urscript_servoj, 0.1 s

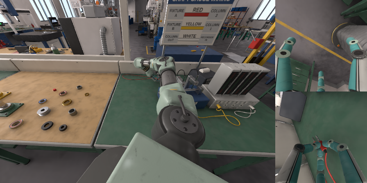R joints 97 74 -119 54 113 -131 -6, 252 -788 44, -65 -40 -64, 54 35 -77, 10, tips 0 -10 144, 13 5 146, -14 5 146. L joints 126 65 -104 112 -114 127 -87, 399 353 199, 0 0 -100, 0 -100 0, 142, tips 0 82 147, 71 -41 147, -71 -41 147. Torso joints 296. Base. Head -60 40. Camera 67 -75 490, 38 -66 -64, -87 -50 0
servoj([1.6958, 1.2948, -2.0791, 0.9454, 1.9636, -2.2794, -0.1120]) # right
rq_move(238) # right
set_thumb([0.000, -0.010, 0.144]) # right
set_index([0.013, 0.005, 0.146]) # right
set_middle([-0.014, 0.005, 0.146]) # right
servoj([2.1917, 1.1312, -1.8133, 1.9567, -1.9940, 2.2133, -1.5254]) # left
rq_move(0) # left
set_thumb([0.000, 0.082, 0.147]) # left
set_index([0.071, -0.041, 0.147]) # left
set_middle([-0.071, -0.041, 0.147]) # left
set_torso([0.296])
set_base([0.000, 0.000, 0.0000])
set_head([-1.0459, 0.6977])

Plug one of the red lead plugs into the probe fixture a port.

servoj([1.8126, 1.3007, -2.0962, 1.2690, 2.0484, -2.4620, 0.1040]) # right
rq_move(255) # right
set_thumb([0.000, -0.009, 0.143]) # right
set_index([0.004, 0.004, 0.142]) # right
set_middle([-0.006, 0.003, 0.142]) # right
servoj([2.1922, 1.1320, -1.8131, 1.9575, -1.9939, 2.2134, -1.5252]) # left
set_base([0.000, 0.000, 0.0001])
